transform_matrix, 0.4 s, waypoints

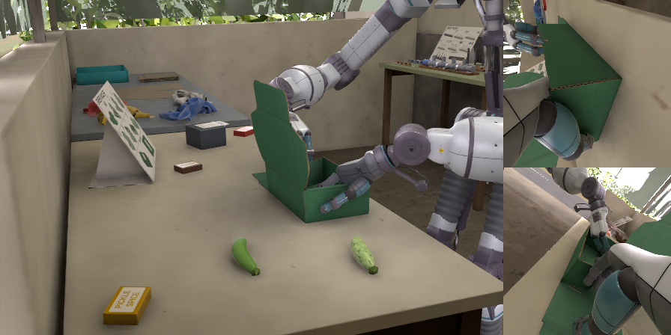R 501 -225 827, 7 21 -98, 26 94 22, 62, tips 21 17 153, 30 98 154, 6 99 155. L 631 57 814, 82 -5 -57, 13 98 11, 5, tips 18 -46 151, 30 -71 153, 6 -71 153. Base. Camera 1410 1058 1285, -48 -83 -28, -86 51 -3
right matrix: -0.962 0.263 0.067 0.501 0.271 0.940 0.207 -0.225 -0.008 0.217 -0.976 0.827; gripper: 0.062; thumb: 0.021 0.017 0.153; index: 0.030 0.098 0.154; middle: 0.006 0.099 0.155
left matrix: -0.555 0.133 0.821 0.631 0.167 0.985 -0.047 0.057 -0.815 0.112 -0.568 0.814; gripper: 0.005; thumb: 0.018 -0.046 0.151; index: 0.030 -0.071 0.153; middle: 0.006 -0.071 0.153
base: 0.000 0.000 0.000

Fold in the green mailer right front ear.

right matrix: -0.971 0.238 -0.022 0.505 0.232 0.962 0.142 -0.177 0.055 0.133 -0.990 0.828; gripper: 0.063; index: 0.030 0.100 0.155; middle: 0.006 0.099 0.154
left matrix: -0.517 0.139 0.844 0.630 0.168 0.984 -0.059 0.059 -0.839 0.112 -0.532 0.800; gripper: 0.000; thumb: 0.024 -0.065 0.144; index: 0.030 -0.059 0.149; middle: 0.006 -0.066 0.151
